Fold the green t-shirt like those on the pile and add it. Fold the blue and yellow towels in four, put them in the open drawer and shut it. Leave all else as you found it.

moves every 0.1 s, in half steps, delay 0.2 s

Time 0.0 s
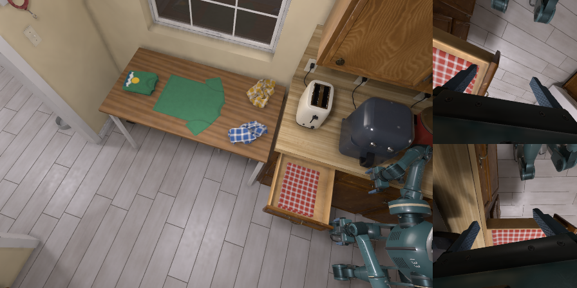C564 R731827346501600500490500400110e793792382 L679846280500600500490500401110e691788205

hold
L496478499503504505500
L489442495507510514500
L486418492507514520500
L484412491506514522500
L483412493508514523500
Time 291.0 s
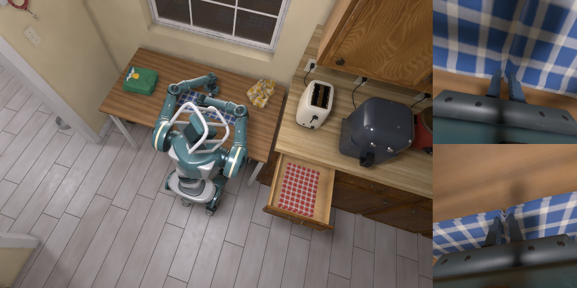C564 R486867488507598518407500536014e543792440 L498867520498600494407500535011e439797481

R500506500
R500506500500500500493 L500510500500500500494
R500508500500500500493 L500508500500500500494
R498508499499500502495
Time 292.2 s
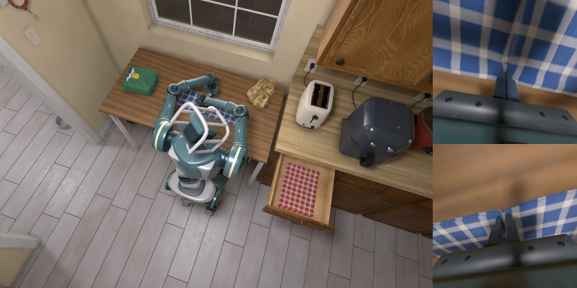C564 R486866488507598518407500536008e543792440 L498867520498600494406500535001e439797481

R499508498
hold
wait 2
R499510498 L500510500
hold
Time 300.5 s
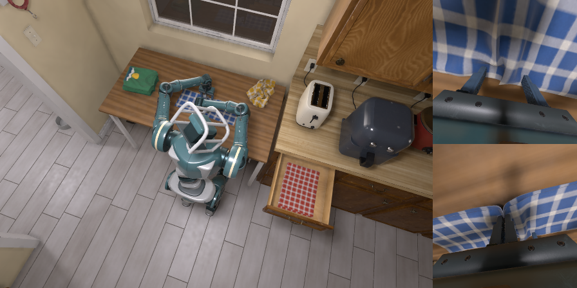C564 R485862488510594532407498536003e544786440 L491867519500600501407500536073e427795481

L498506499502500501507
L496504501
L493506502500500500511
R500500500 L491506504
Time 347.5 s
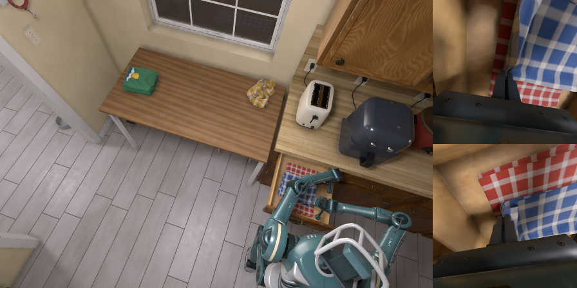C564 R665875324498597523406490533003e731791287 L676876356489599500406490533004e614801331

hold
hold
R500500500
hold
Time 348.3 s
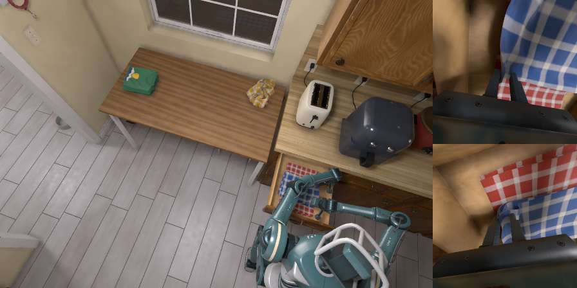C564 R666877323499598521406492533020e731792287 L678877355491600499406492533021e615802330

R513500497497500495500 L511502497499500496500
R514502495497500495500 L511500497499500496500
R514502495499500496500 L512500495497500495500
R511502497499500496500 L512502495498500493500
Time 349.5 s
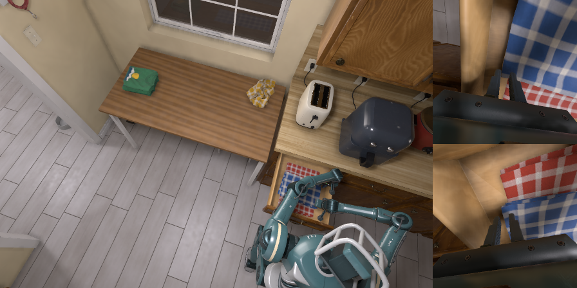C564 R674878321509598517406503533017e731790286 L685878353502600495406503533018e616804329

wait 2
R498476499498500499503 L498474499501500498503
R498450501498500499504e499464496 L496450501502500499504
R496438501 L494438500502500499500e481454516
R498442499500498500507 L490440497502500499503
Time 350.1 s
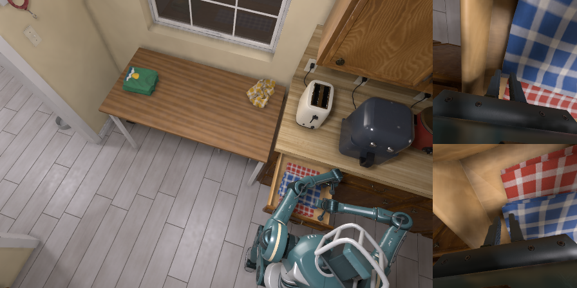C564 R673874321510598517406504533017e731786286 L685874353503600496406504533022e613800331

R499448496 L472446503504500499500
R498452491501500502505 L451452506504500499503
R499454489 L440454507506500500500
R499454487504500501500 L440454507506500502500
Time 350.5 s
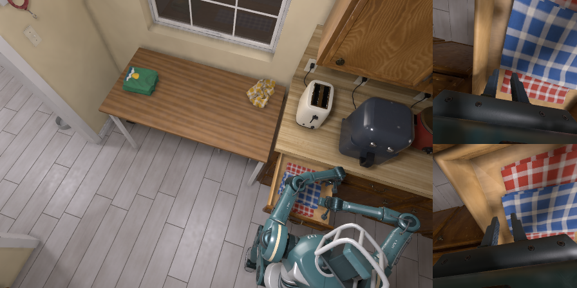C564 R673861320509598517406503533028e733780283 L679861354504600500406503533028e605791336

R499454487504500501500 L440454507506500502500
R499454487504500501505 L440454509506500500505
R497454487 L440454509506500500500
R499454489502500501500 L440454507508500500500e439458502
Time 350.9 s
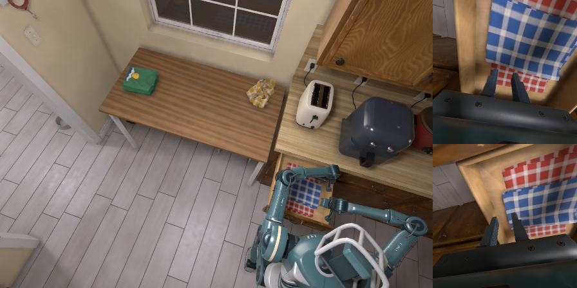C564 R673851317508598520406501533033e735774279 L665851355504600505406502534033e590782340

R505454497502500501500 L444454500508500500500e440458499
R512454503502500501503 L446454492506500500503e439464496
R515454506 L449454490507500498500e441470495
R516454509502500499500 L448454492507500498500e440470490
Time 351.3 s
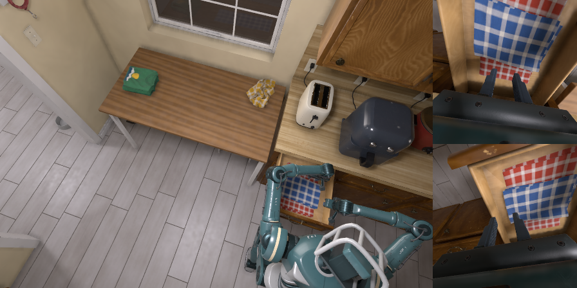C564 R674841316508597521406500533036e737770275 L653841356504599511406500534036e577773340

R514454508 L449454490507500498500e441472488
R514454508502500499503 L447456490507500498503e442474486
R514454508 L449456490507500498500
R515458506 L451458491506500500500
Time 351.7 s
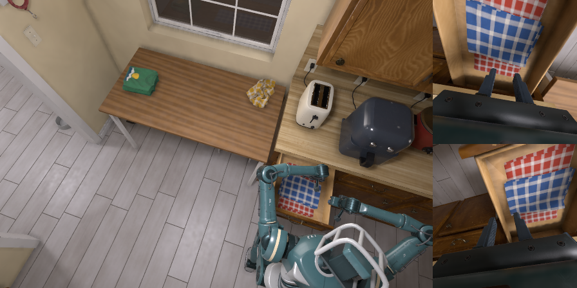C564 R676832317508597523405500533039e738766270 L643832354506599516406501534039e563767338

R509474505502500501500 L470474494
L490492497
L500500500500500500500
hold
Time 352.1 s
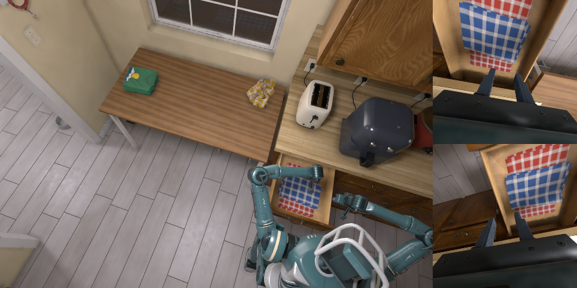C564 R679825319508597524406500533039e739764268 L635825353507598520406500534039e556765336

hold
hold
L503528513498500501500
L504554524498500501503
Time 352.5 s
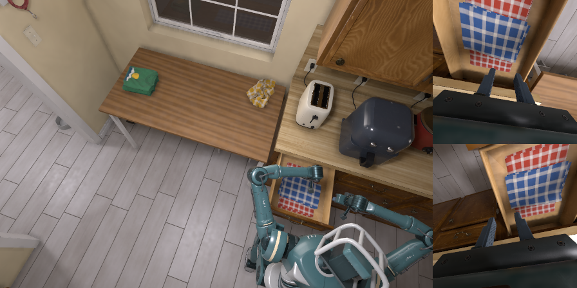C564 R679825319508597524406500533039e739764268 L635825353507598520406500534039e556765336

L502568530496500501500
L503566528496500501504
L505564528498500501500
L505564528498500501500e518528511
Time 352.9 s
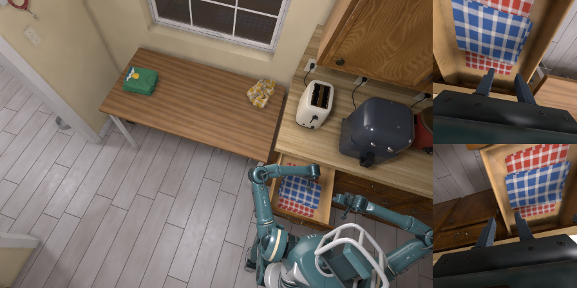C564 R679825319508597524406500533039e739764268 L636840359506598516406500534043e558771339

L504564530498500501500e522526510
L503564528498500501503
L503564528496498501500
L503564528
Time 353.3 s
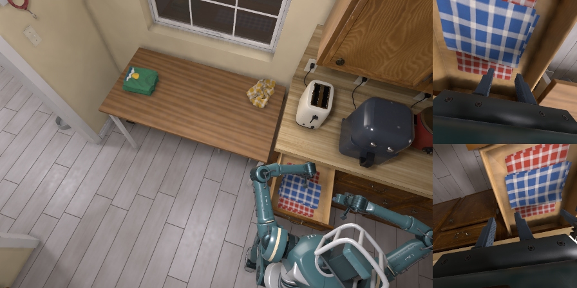C564 R679825319508597524406500533039e739764268 L637852364505599515406500534046e562778341

L504568524498500501500
L504574518
L504574516
L502568515
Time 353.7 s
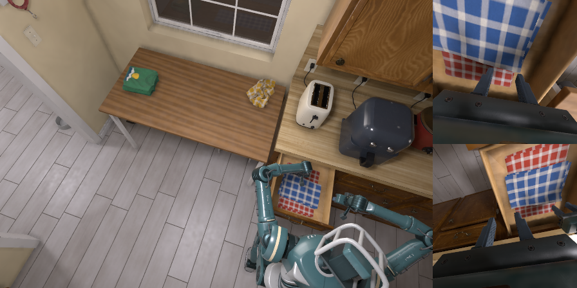C564 R679825319508597524406500533039e739764268 L638867369504599512406500533046e567787343

L502542509
L501516502
hold
hold
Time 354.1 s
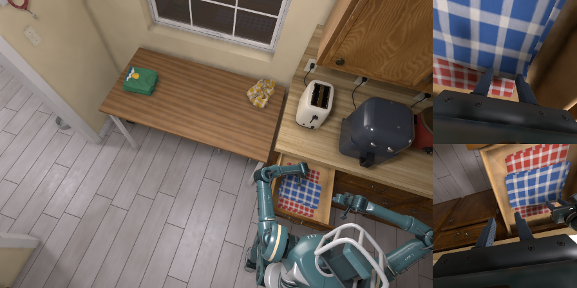C564 R679825319508597524406500533039e739764268 L638876371504599512406500533046e569793344

hold
L500504500
L500508500
L500510500
L499510502502500501500
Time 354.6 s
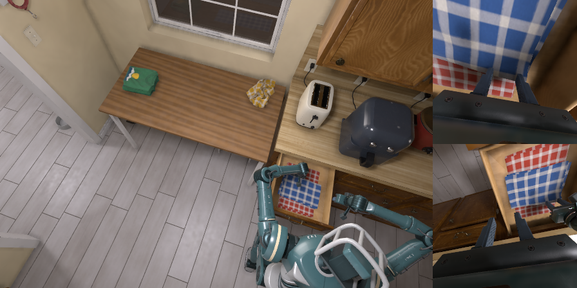C564 R679825319508597524406500533039e739764268 L638877371504599512406500533046e569793344

L499510502
L500510500
L500510500
L500510500
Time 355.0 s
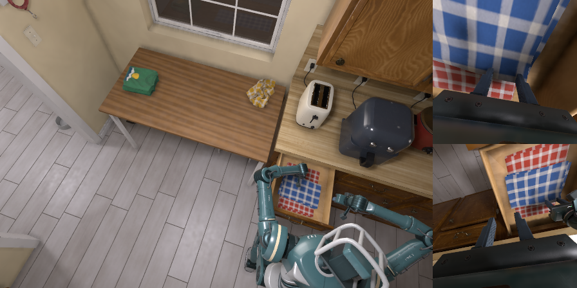C564 R679825319508597524406500533039e739764268 L638879372504599513406499533046e570794344

L500512500
L500512500
L500510500
L502510501
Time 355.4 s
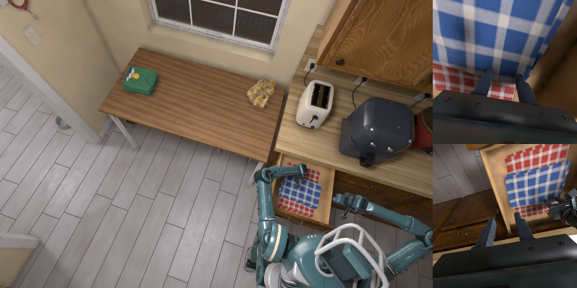C564 R679825319508597524406500533039e739764268 L638882372504599513406499533046e570796344

L502510501
L500512500
L500500500
hold
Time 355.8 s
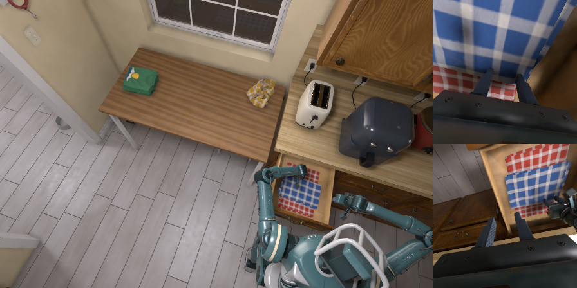C564 R679825319508597524406500533039e739764268 L638883372504599513406499533046e571796344

hold
hold
hold
hold
L499472498501500498500
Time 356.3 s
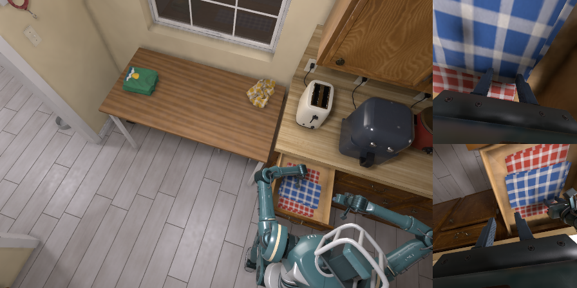C564 R679825319508597524406500533039e739764268 L638883372504599513406499533046e571796344

L499442496
L499426496501502498500
L496428493
L490424485501500498500
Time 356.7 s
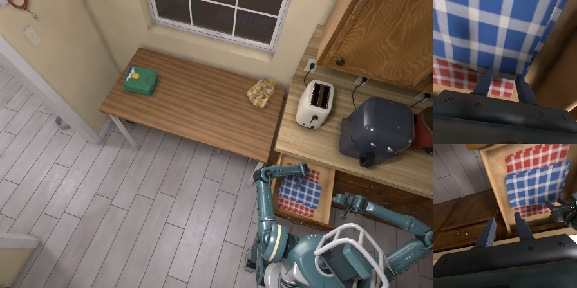C564 R679825319508597524406500533039e739764268 L638871371505599514406500534046e568791343

L481420476502498499497
L476418473502500499500
L476418473502500499500e461448483
L476416473502500499500e463452482
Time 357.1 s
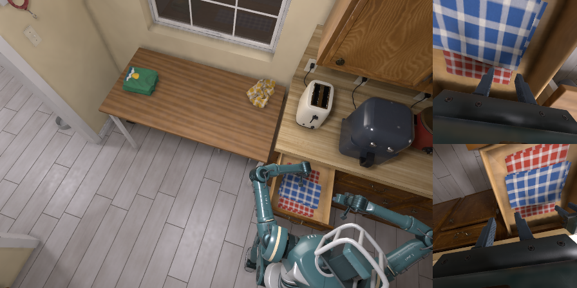C564 R679825319508597524406500533039e739764268 L634854366507599516406501534043e560782342

L477418471502500499497e463460482
L479418472502500499500
L478418473504500499500
L476418473
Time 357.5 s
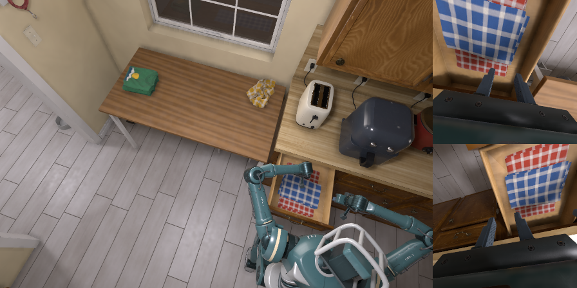C564 R679825319508597524406500533039e739764268 L629836360508598518406501534040e551772337

L478424473502500501500
L488452484
L495484495500500500500
hold
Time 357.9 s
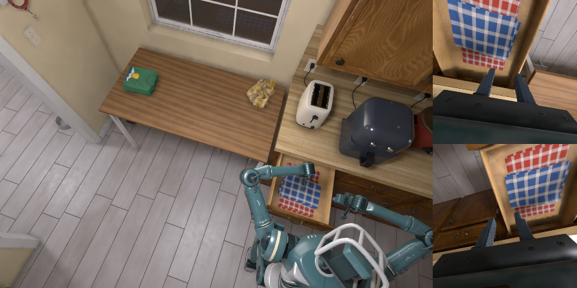C564 R679825319508597524406500533039e739764268 L625823356508598520406501534040e546767334

hold
hold
B500501500
B500503500
L500500500 B500506500
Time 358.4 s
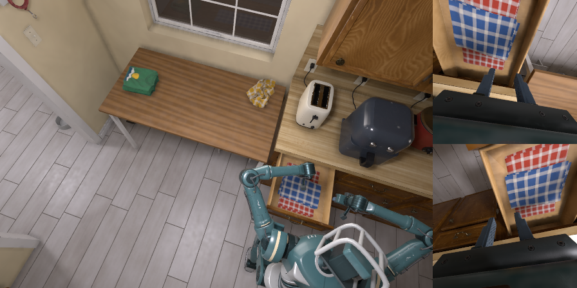C564 R679825319508597524406500533039e739764268 L625823356508598520406501534040e545767334

B500509500
B500512500
B499514500
B499516500
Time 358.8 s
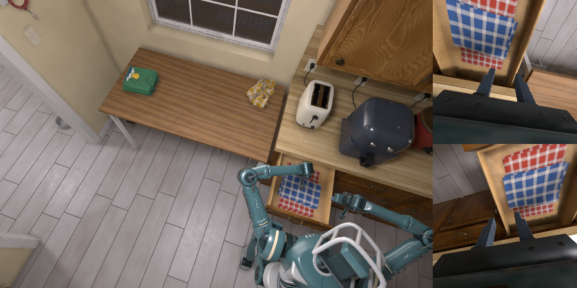C564 R675825320508597524406500533039e736764269 L622823357508598520406501533040e542767335

L500500500 B500518500
B500520500
B500522500
B499524500
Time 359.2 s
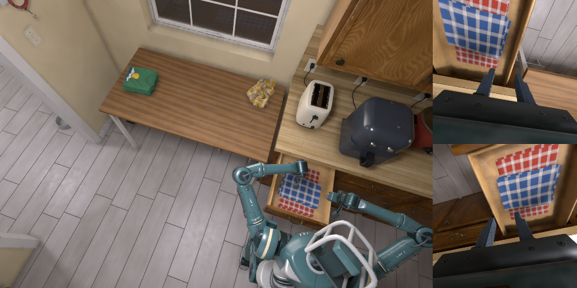C564 R668825322508597524406500533039e728764271 L614823359508598520406501533040e535767337

B499526500
B499529500
B500531499
B500532499
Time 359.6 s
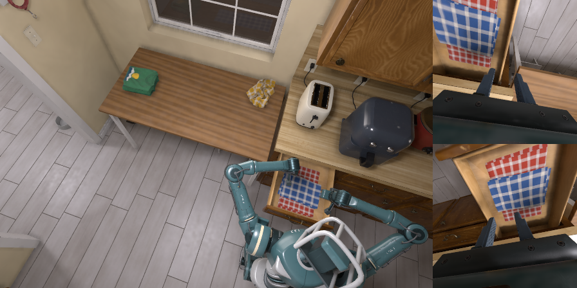C564 R656825326508597524406500533039e718764275 L602823363508598520406501534040e524767340

B499533500
B499534500
B499536500
B499537500
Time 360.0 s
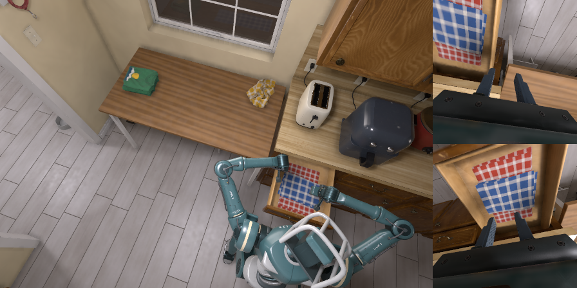C564 R644825330508597524406500533039e704764279 L590823367508598520406501534040e511767345

B499538500
B499539500
B499539500
B499540500
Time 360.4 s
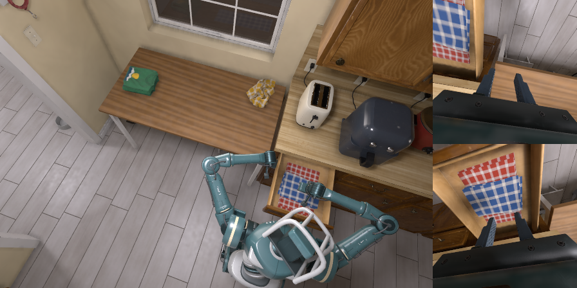C564 R628825335508597524406500533039e689764284 L575823372508598520406501534040e495767350

B500540500
B500541499
B499541499
B499541500
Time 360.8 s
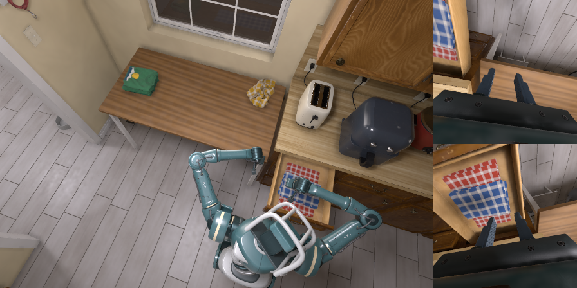C564 R612825341508597524406500533039e672764290 L558823378508598520406501534040e479767356

B499540500
B499539500
B499539500
B499538500
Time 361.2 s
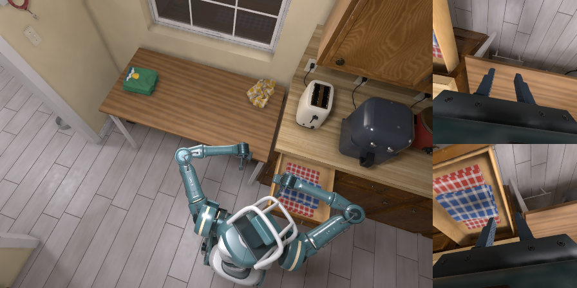C564 R595825346508597524406500533039e655764295 L542823383508598520406501534040e462767361

B499537500
B499536500
B500535500
B500534499
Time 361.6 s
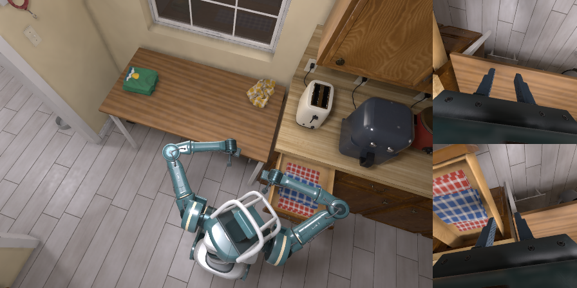C564 R578825351508597524406500533039e640764300 L524823389508598520406501534040e447767366

B499533499
B499531500
B499529500
B499527500
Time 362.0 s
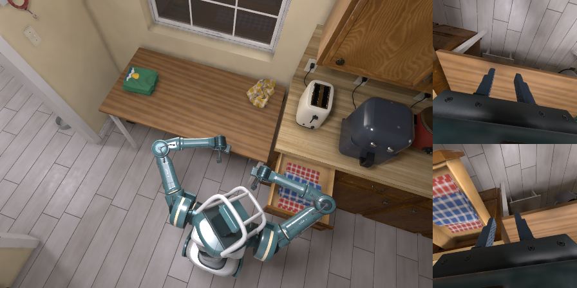C564 R566825355508597524406500533039e626764304 L513823392508598520406501534040e433767371

B500525500
B500523500
B500521500
B499520500
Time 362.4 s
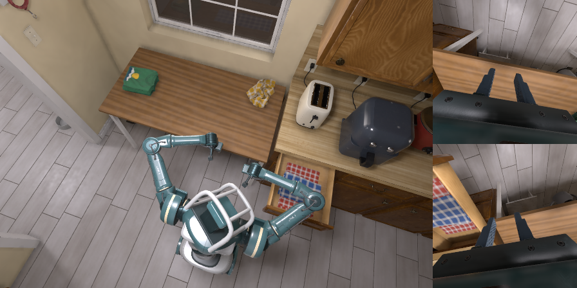C564 R556825359508597524406500533039e616764308 L502823396508598520406501534040e423767374

B499517500
B500515500
B500512500
B500509500
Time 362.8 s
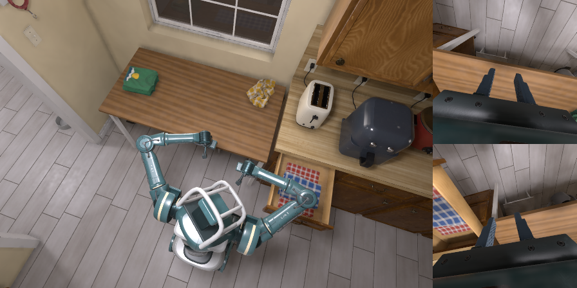C564 R549825361508597524406500533039e609764310 L495823398508598520406501534040e416767377

B500507500
B500505500
hold
B504501500
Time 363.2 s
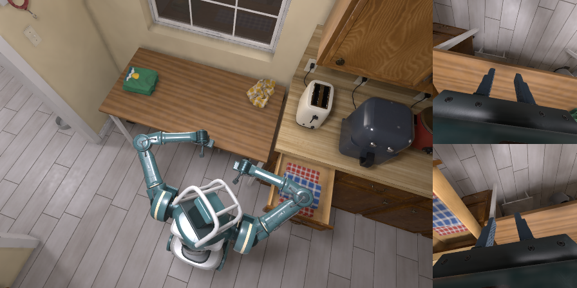C564 R546825362508597524406500533039e606764311 L492823399508598520406501534040e413767378

B512503500
B522507500
B532511500
B541514500
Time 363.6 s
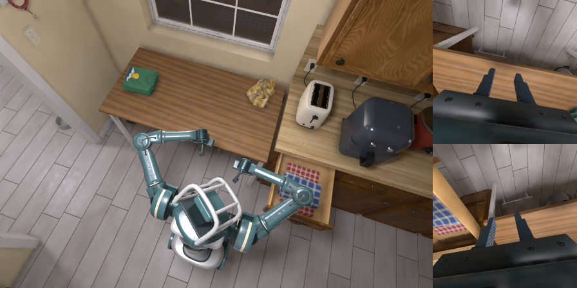C564 R546825367508597524406500533039e606764316 L492823404508598520406501534040e413767383

B549516500
B555517500
B560519500
B563520500
